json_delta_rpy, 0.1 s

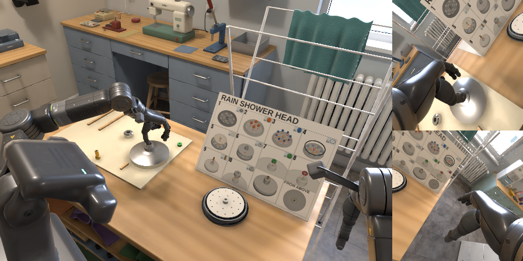R 557 -276 255, 0 0 -100, 97 24 0, 96, tips 15 -12 123, 21 106 124, 4 106 125, -13 107 122, -28 104 102. L 536 366 109, 0 0 -100, -98 20 0, 47, tips 15 -16 124, 24 -78 125, 6 -78 125, -10 -40 66, -21 -39 60. Base. Camera 61 -323 748, 57 58 -58, 73 -68 3

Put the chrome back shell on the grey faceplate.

{"left": {"position": {"x": -0.9, "y": 10.1, "z": -6.0}}}
